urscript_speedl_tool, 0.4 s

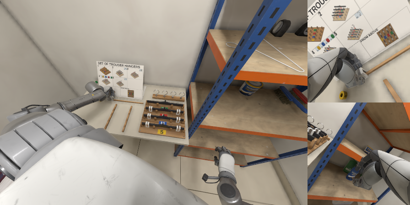R 372 671 151, 23 87 44, 41 -49 77, 26, tips 15 30 134, 25 71 135, 6 72 136, -11 72 131. L -380 699 628, 1 100 0, -14 0 -99, 31, tips 15 -27 134, 26 -75 135, 7 -74 135, -11 -43 71. Base. Head 33 51. Camera 1594, 0 78 63, 100 0 0

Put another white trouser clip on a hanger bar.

speedl(in_tool([0.000, 0.000, 0.000, 0.00, 0.00, 0.00]), a=5) # right
rq_move(192) # right
set_thumb([0.000, 0.000, 0.000]) # right
set_index([0.000, 0.000, 0.000]) # right
set_middle([0.000, 0.000, 0.000]) # right
set_ring([0.000, 0.000, 0.000]) # right
speedl(in_tool([0.000, -0.001, 0.001, 0.00, 0.00, 0.00]), a=5) # left
rq_move(201) # left
set_thumb([0.003, -0.011, 0.000]) # left
set_index([0.000, 0.010, 0.000]) # left
set_middle([0.000, 0.012, 0.000]) # left
set_ring([0.000, 0.000, 0.000]) # left
set_base([0.000, 0.000, 0.000])
set_head([0.00, 0.00])
